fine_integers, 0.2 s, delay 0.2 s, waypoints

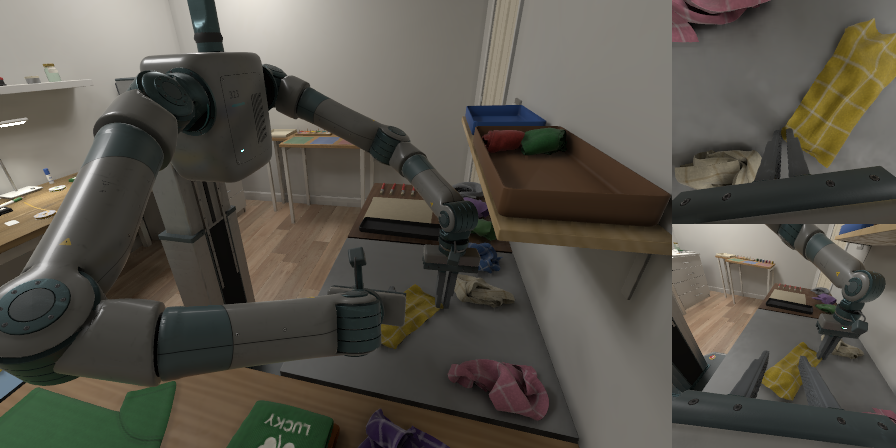R 500 -237 935, -3 87 -50, 100 4 0, 55. L 650 -50 774, -4 -1 -100, -99 -12 4, 10. Camera 591 -769 1377, -27 85 -46, 96 28 -5
50033,-23659,93469,-15421,-16088,-8985,5463,65022,-5048,77351,23256,-20606,-399,1036

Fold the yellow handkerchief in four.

50095,-23712,93486,-15415,-16078,-8923,5463,64388,-5021,76951,23148,-20510,-577,0
